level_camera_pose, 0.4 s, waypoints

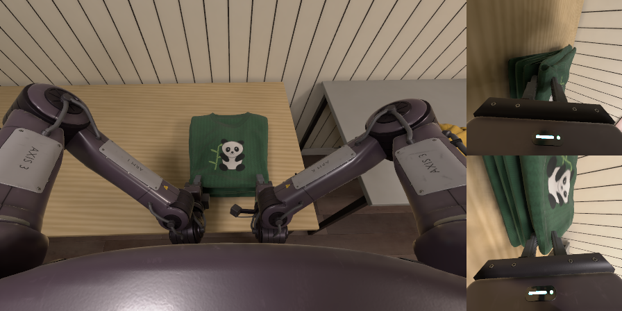R 89 617 277, -2 51 86, -1 -86 51, 28. L -118 618 274, -1 51 86, -1 -86 51, 28. Base. Head 0 58. Camera 706, 0 85 53, 100 0 0
R522654319498551586499414551028 L471654318499551586499414551028 B500500500 E500500

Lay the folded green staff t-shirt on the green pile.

R522653319498551586499414551028 L471653318499551586499414551028 E499500
